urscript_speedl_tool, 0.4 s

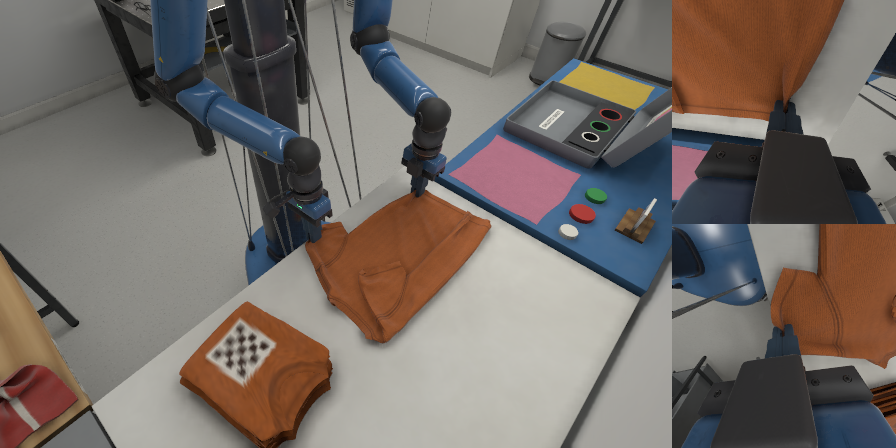R -56 722 608, 6 100 -6, 71 -9 -70, 4. L 209 723 758, 0 100 0, -71 0 70, 4. Base. Camera 738, 0 75 66, 100 0 0

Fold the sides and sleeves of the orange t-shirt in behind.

speedl(in_tool([0.000, 0.005, -0.020, 0.00, 0.00, 0.00]), a=5) # right
rq_move(255) # right
speedl(in_tool([0.000, 0.000, -0.011, -0.01, -0.02, 0.00]), a=5) # left
rq_move(255) # left
set_base([0.000, 0.000, 0.000])
